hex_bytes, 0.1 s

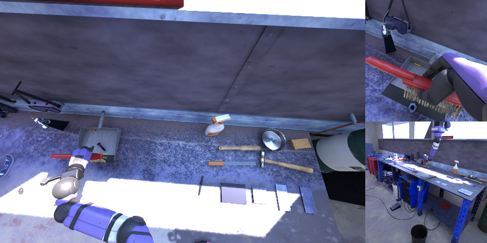R -542 697 72, -43 90 11, 0 -13 99, 30, tips 12 20 122, 18 65 123, 3 64 122, -13 64 120, -28 93 103. Base. Head 5 69. Camera 1712, 0 93 36, 100 0 0

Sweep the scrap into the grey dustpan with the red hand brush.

7D07AE7D5800800800D7C800800800800800800800800800800800800800800800800800800800800
